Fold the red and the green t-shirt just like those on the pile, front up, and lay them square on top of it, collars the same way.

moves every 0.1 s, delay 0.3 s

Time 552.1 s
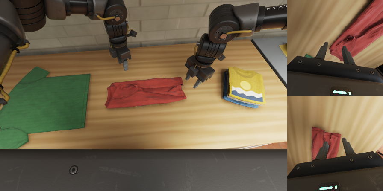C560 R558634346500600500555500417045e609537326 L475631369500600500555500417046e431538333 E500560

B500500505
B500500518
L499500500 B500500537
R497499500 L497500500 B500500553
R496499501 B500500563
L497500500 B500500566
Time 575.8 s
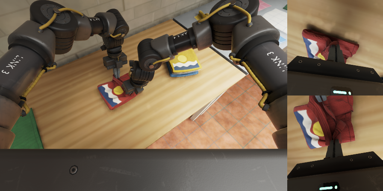C560 R484652342469594514581519556004e559554336 L464653367494597476581519556003e444558333 E500560

R502504501
L501501500
hold
hold
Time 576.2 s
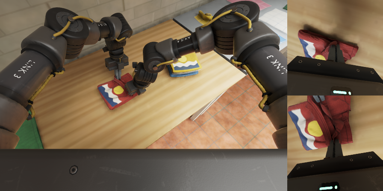C560 R486655344467593513580521556004e561557336 L465655367493597476580520556003e448560333 E500560

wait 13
R500501500500500500510 L500500500500500500510
R500501501500500499504 L500501500500500500505
R500501501500500499507 L501501500500500499505
R501500502501500499500 L502501500
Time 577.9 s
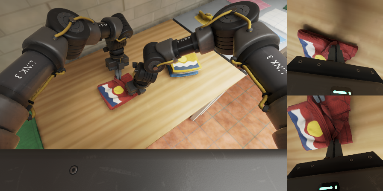C560 R486655344467593513580521556004e561557336 L465655368492597476580520556006e449560333 E500560

R502500502501500499504 L502501501501500499504
R502500502501500498500 L503501501501500499500
R502501503501500498505 L503501501501500498505
R502501503 L504501501501500498500
